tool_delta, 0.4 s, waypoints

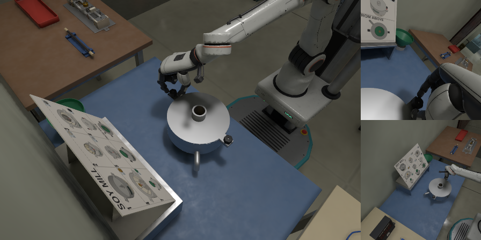R -2 728 636, 0 100 0, -93 0 37, 18, tips 20 39 176, 25 94 178, 10 64 99, -14 58 88, -31 57 79. Base. Camera 888, 3 83 56, 100 -4 0

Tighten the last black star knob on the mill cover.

R500500500500500500482t486516499i514484498m500500499r500500499l500500500 B500500500
